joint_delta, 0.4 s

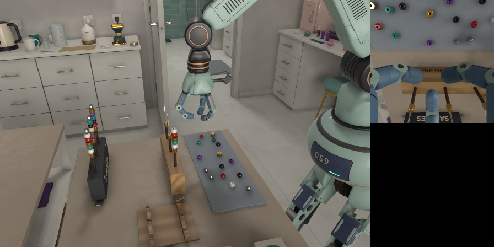R joints 26 20 102 6 49 -73, 422 -210 158, 1 0 -100, 73 69 1, 26, tips 0 -21 132, 18 10 132, -18 11 132. Torso joints 254. Base. Camera 816 456 562, -41 -78 -48, -88 48 -3

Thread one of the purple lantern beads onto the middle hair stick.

R497604536511365490501t500500500i500500500m500500500
